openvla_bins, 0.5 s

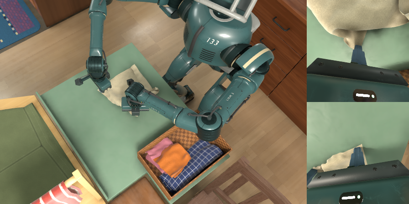R -233 -58 1337, -5 42 91, -63 -71 30, 0. L -77 47 1296, -4 41 91, 100 -2 5, 0. Base. Camera 1212, 4 -42 -91

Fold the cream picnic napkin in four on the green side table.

125 129 128 128 128 128 1 120 144 120 126 142 157 1 128 128 128
